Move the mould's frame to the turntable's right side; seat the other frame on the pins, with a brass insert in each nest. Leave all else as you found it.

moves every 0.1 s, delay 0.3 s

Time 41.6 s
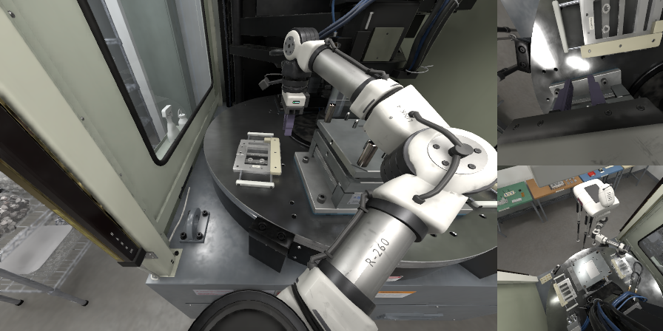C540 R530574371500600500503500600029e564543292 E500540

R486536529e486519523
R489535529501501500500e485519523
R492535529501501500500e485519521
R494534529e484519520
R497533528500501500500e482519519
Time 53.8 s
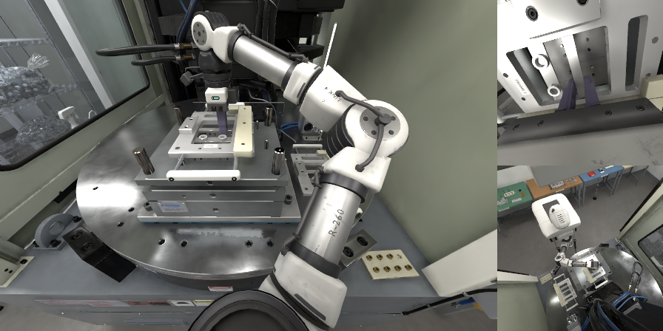C540 R482566358502600499499501600016e547538305 E500540

R500492498
R500495498
R500498498e501500499
R500499498e501500499
R500498498e501500499
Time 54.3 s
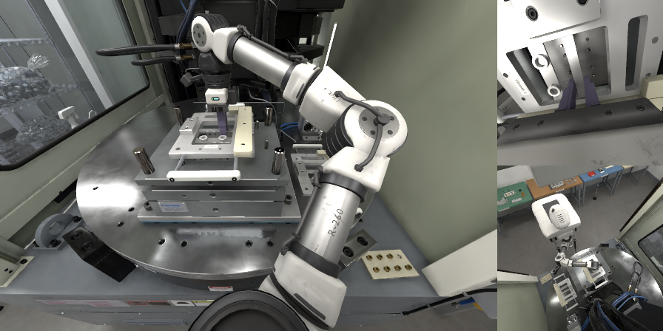C540 R482566359502600499500501600016e547539305 E500540

R500498498e500500500
R500499498500500499500e501502500
R500499498e500501500
R500499498e500500499
R500499498e501500499
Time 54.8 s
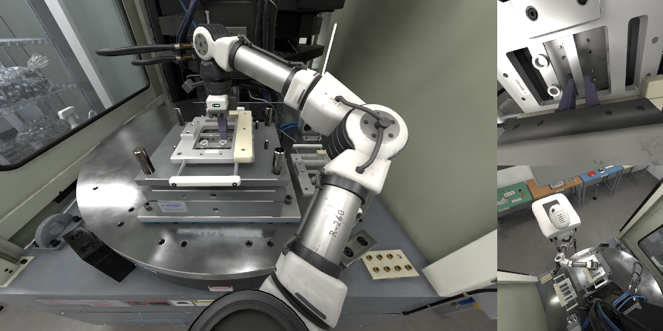C540 R482570359502600499499501600016e548540305 E500540

R500499498e501500499
R500499498e500499499
R500499498e500499499
Re500499500
hold
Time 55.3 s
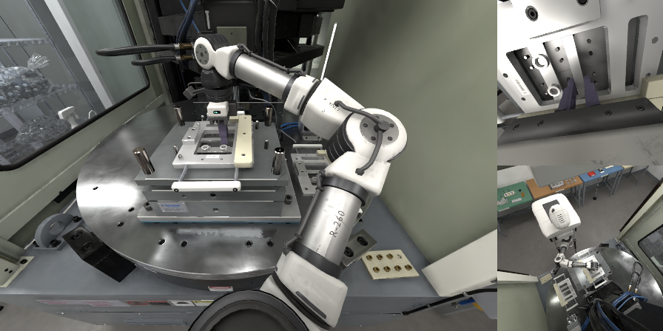C540 R482575359503600499499501600016e549542306 E500540

hold
R500501498500500499510
R500501498500500499504
hold
hold
hold
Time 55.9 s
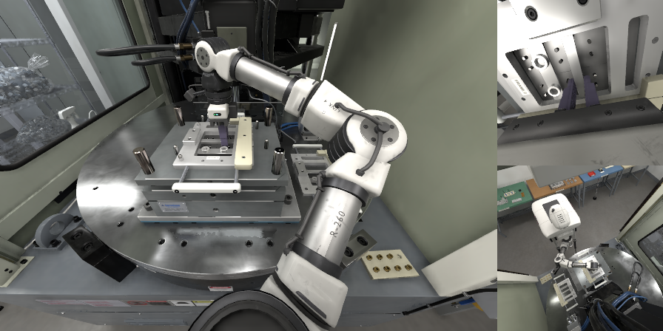C540 R482576359502600499499501600016e550543306 E500540

R501500498499500499500
R501496498
R501488497e496492498
R503478497e495488496
R506473497e496488494
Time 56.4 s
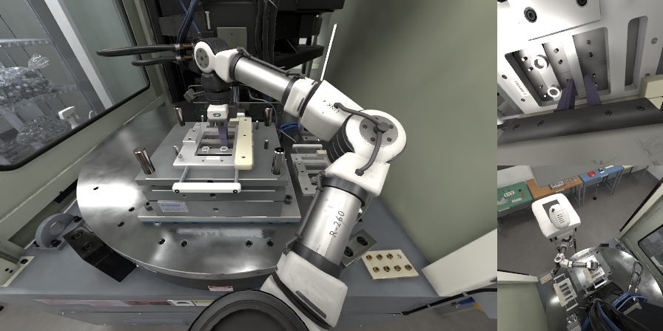C540 R482576359503600500500500600019e549543306 E500540

R517478495500500500500
R534488488501500501500
R547495483e535505472
R551499482501500501500e536507469
R550501482e535510468
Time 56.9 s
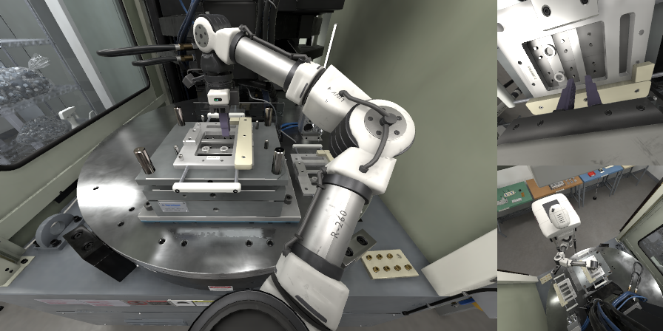C540 R485565357503600500499500600020e549538303 E500540

R550501482501500500500e532512468
R551502482501500500500e530513466
R551504482501501501500e528515466
R551506482e524508460
R550510482500502500500e520503456
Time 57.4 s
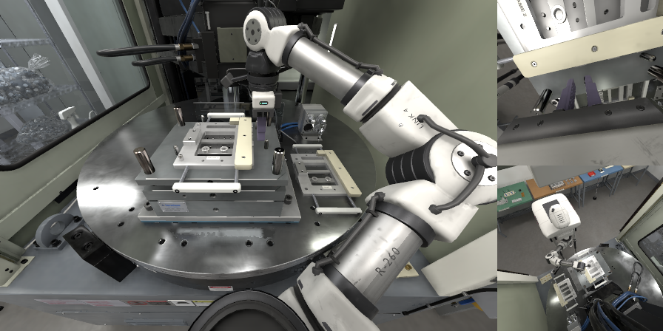C540 R512564348502600502500498600020e568543287 E500540

R549513482500503500500e518509460
R549516483500503500500e515509460
R548520484500504500500e511505459
R547522484499505500500e510510464
R546524484499505500500e507508466
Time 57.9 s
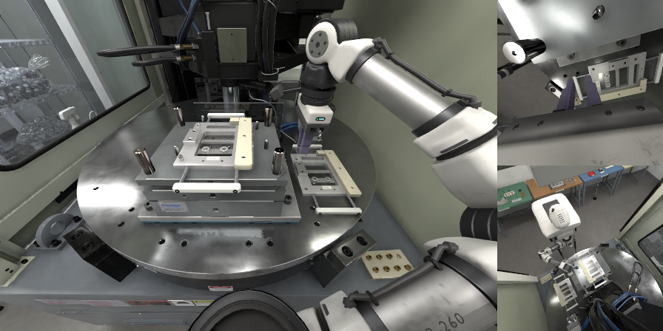C540 R539569338500600504503496600020e581549265 E500540

R546526485499505500500e504504466
R545526485499505500500e504508470
R545526485500505500500e505515476
R545527485500505500500e505518478
R545527485499506499500e503515480
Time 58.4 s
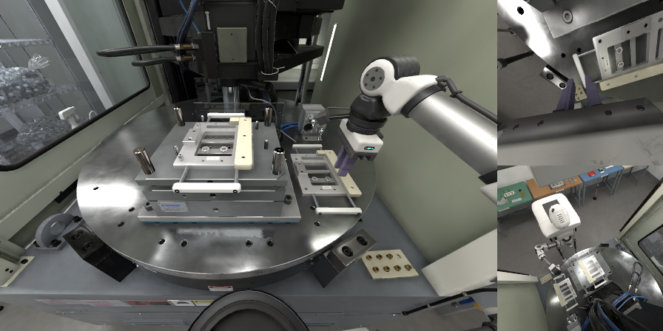C540 R565582330500600503511497599020e586552245 E500540

R545526485499506499500e499503480
R545526484499505500500e498500482
R544526484499505500500e501509487
R543528486500505499500e503516490
R540531487500505499500e503517492
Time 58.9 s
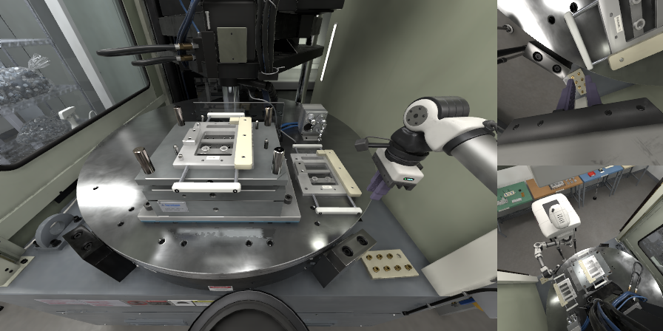C540 R590596322500600502521498598020e587559233 E500540

R535533488499504500500e503518495
R530535490500503500500e503518496
R526537491500503499500e503518497
R520539493e502519496
R515540495500502500500e502520498
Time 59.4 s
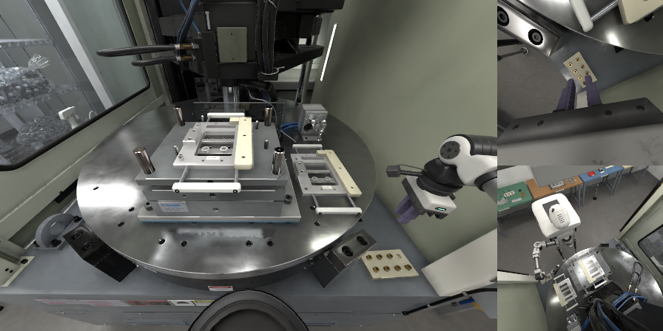C540 R612612314499600500530500595020e588567227 E500540

R511540496
R507539498e502527500
R504538499
R502538500500500499500
R501538500
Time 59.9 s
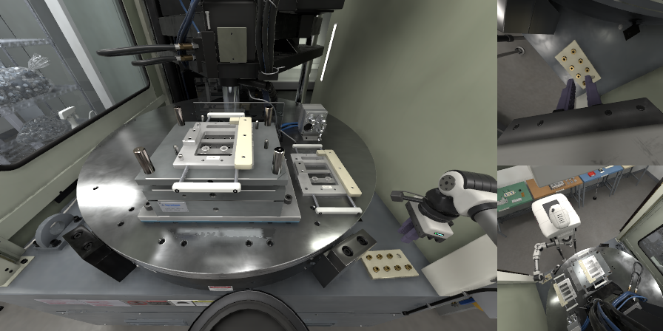C540 R622634311499600500534500594020e590578226 E500540

R500537500e500518503
R501533500e499515501
R501526500e500511503
R500517499
R500507500
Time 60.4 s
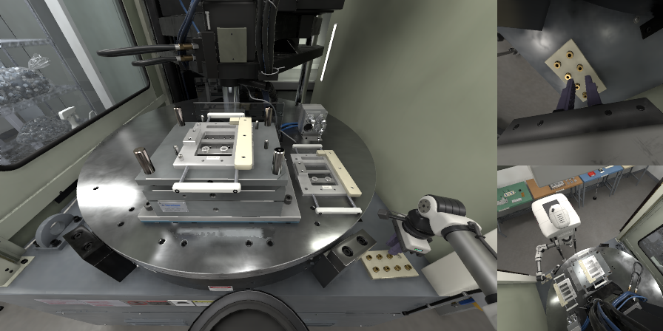C540 R624653311500600500534500594020e590590227 E500540

hold
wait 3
R500500501
hold
R500501501
hold
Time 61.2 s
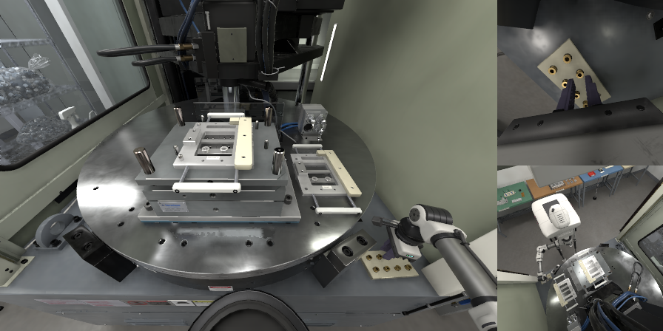C540 R624663311500600500534500594020e590594227 E500540

hold
hold
R499504500500500500506
R498509500
R499512500
R500513500
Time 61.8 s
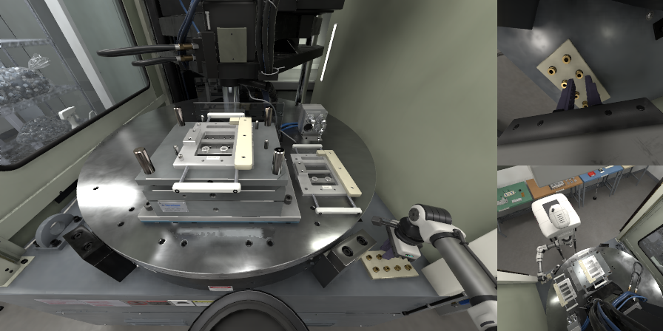C540 R624663311500600500534500594020e590594227 E500540

R500512500
R499509500
R500505500
hold
R500500500
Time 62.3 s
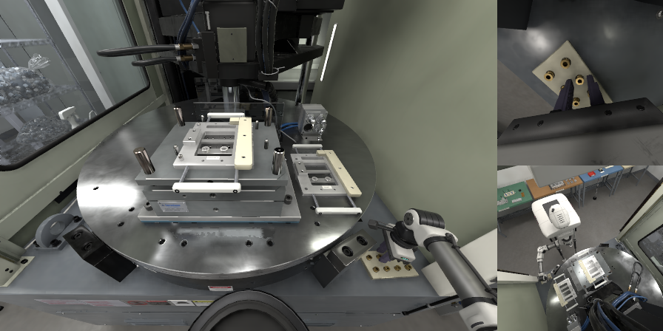C540 R624669311500600500534500594026e589598228 E500540

hold
R500500500500500500474
hold
hold
hold
hold
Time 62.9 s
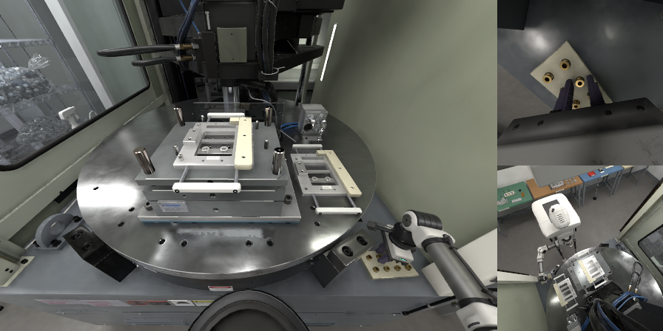C540 R623670311500600500534500594026e589598228 E500540

hold
R500499500
R500494500
R500487500
R500478500
R500470500e502481498
R500459500
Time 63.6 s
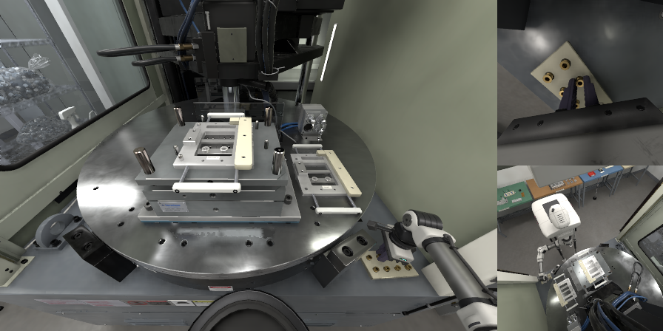C540 R623669311500600500534500594014e589598228 E500540

R499450500
R499445500
R499445500e500472500
R495446501e500470503
R490447503e499470504
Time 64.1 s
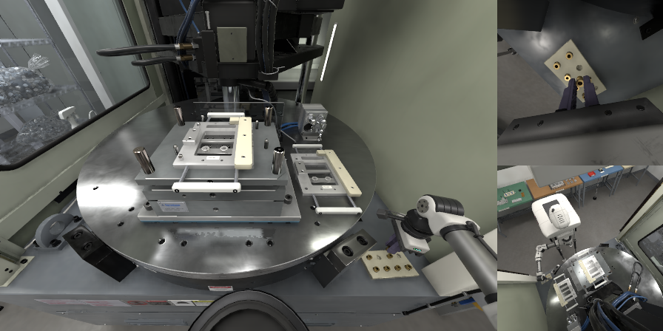C540 R623650311500600501534499594014e590588226 E500540

R482449506500499501500e498473504
R475452509
R469458511501498501500
R463463513501498501500e497481505
R459467514501498501500e497480507
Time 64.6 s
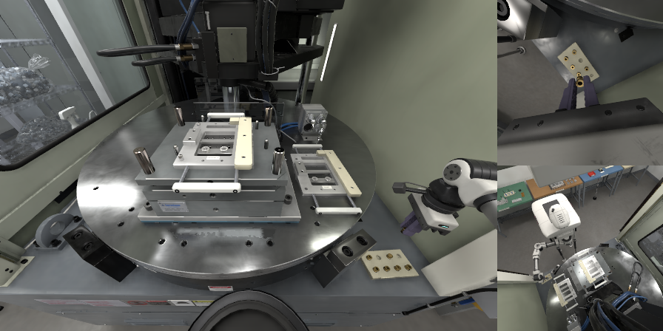C540 R620624312500600500534500594014e589573227 E500540

R456470515501497501500e498484510
R455472516501497501500e498485513
R455473516500497501500e497484515
R455472516500497501500e497484517
R455472515501498502500e496483517
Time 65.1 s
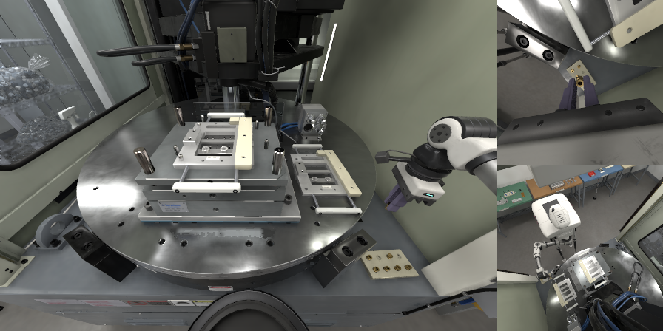C540 R601602318499600502530498595014e588562230 E500540

R455472515501498502500e495482518
R455473516501497501500e493480521
R455473516501497501500e492481523
R454473516501497501500e494488527
R454473515501498501500e495494532
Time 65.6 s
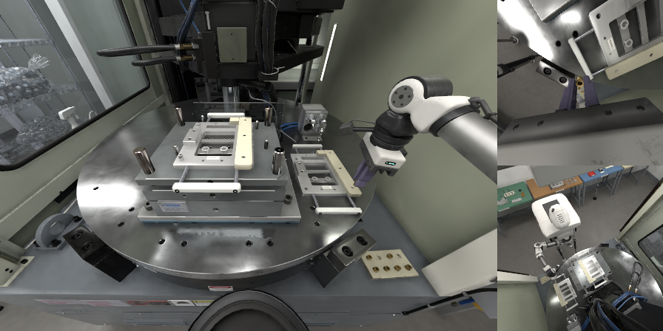C540 R573585327497600503525498597014e586553239 E500540

R453475514501498501500e495497535
R452479514500498501500e492495535
R451482513500498501500e489492535
R450485511500498500500e485488532
R450488510e482484528
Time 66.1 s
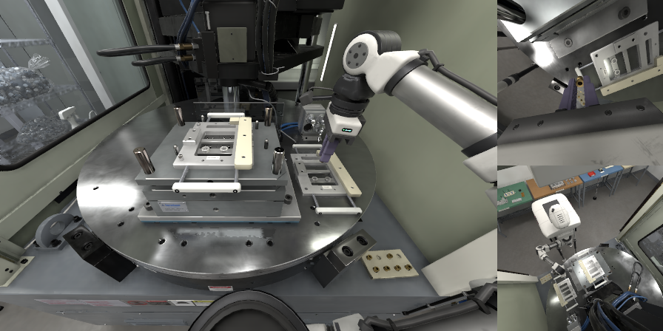C540 R548571335496600505520496598014e582547255 E500540

R449492508e480483526
R449495508499500500500
R449498507499499499500e480496536
R449500506499499499500e479498537
R449500506499500499500e476500537
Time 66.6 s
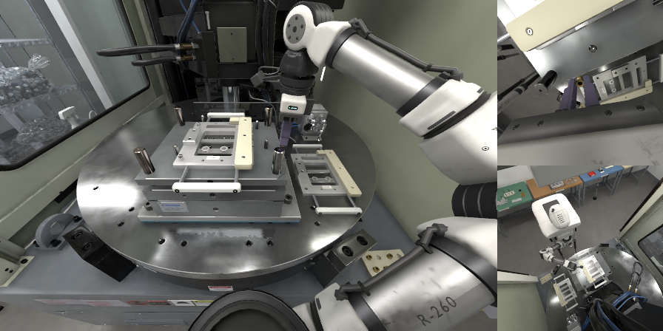C540 R521563341496600504518497598014e573539272 E500540

R449500505e473501538
R449500506499500500500e469497533
R450500506499500499500e467498532
R452503505499500499500e467504533
R458508504
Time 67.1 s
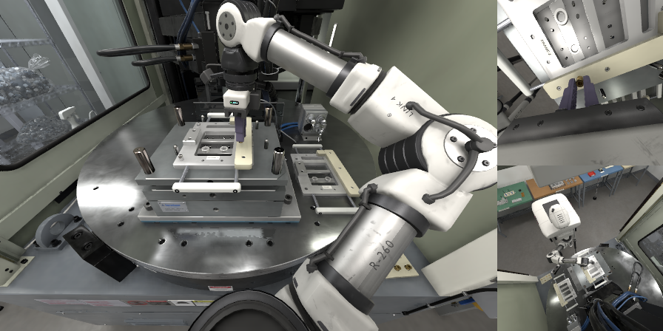C540 R493563344499600502517498599014e560538292 E500540

R474513503
R489515501500500500500
R498511500
hold
R500500500
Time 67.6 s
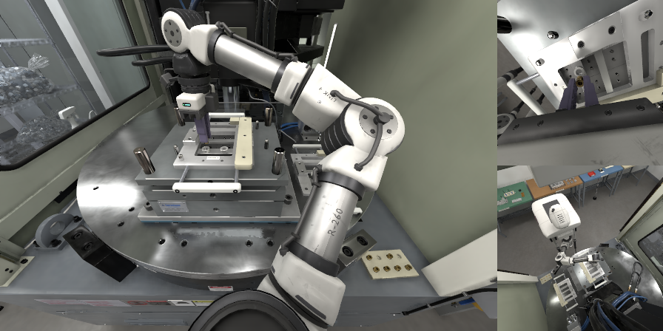C540 R470566347500600500517500599014e545538306 E500540

hold
R500500500
R500502500
R500503500
R500504500
R500504500
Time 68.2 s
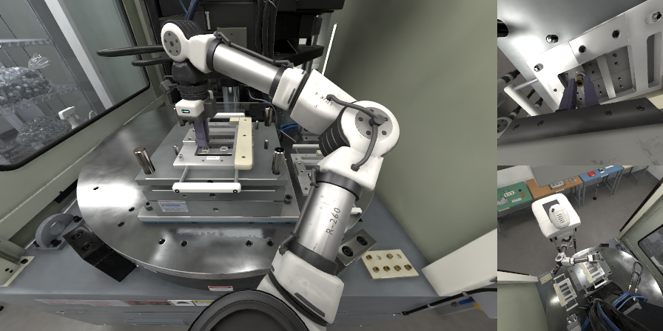C540 R469569347500600500517500599014e545539307 E500540

hold
R500501500
hold
hold
R500502500
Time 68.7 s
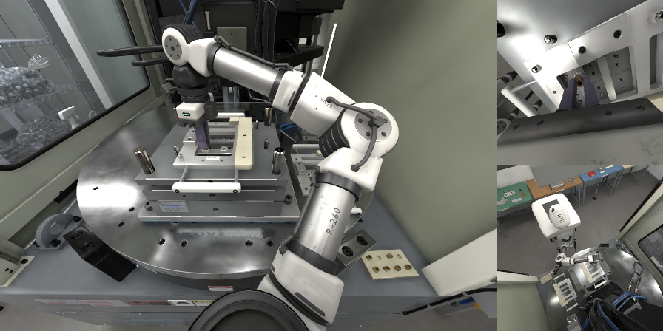C540 R469570347500600500517500599014e546540307 E500540

R500504500
R500505500
R500504500
hold
hold
R500502500500500500512
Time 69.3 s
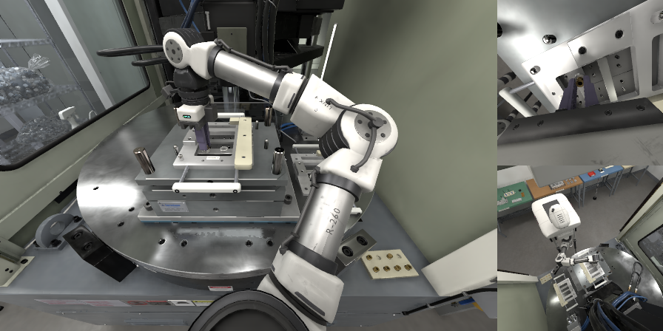C540 R469572347500600500517500599014e546541308 E500540

hold
hold
hold
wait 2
R500495500
R501486500e497492497
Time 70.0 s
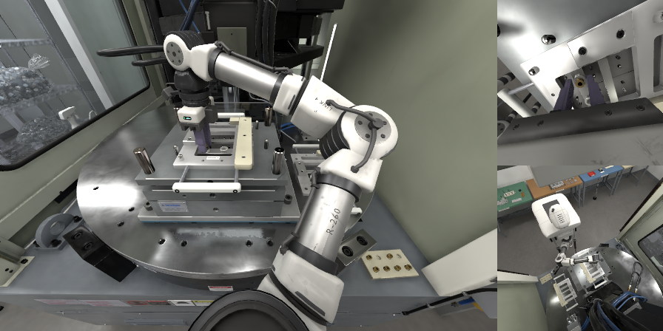C540 R469573347500600500517500599026e546541308 E500540

R509481499e503491492
R525481497e514496486
R540487495501500501500e526502481
R550494494e535509476
R554499494501500501500e536512474
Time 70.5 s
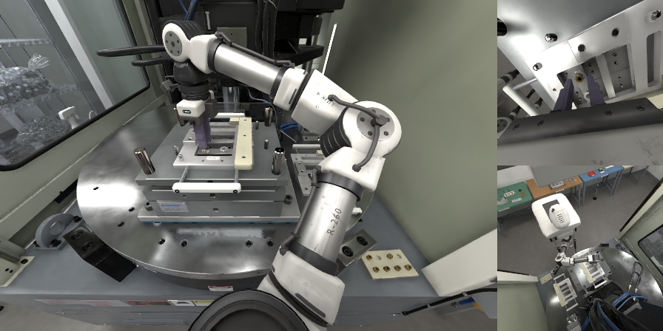C540 R471568347500600500517500599026e546539306 E500540

R555501494e535515473
R555501494501500500500e532515473
R555501494501500500500e529513470
R555502493501500500500e526504461
R554504492501500500500e523501458
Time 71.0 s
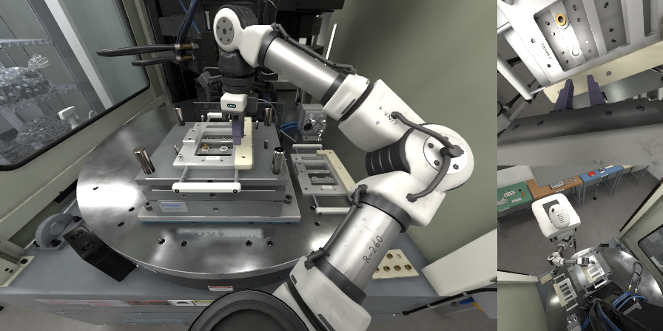C540 R497564344498600502517498598026e564544293 E500540

R554506491501501500500e520499456
R553509489e518505459
R552513487500501500500e515505459
R551516486500502500500e513505459
R549518483e512510463
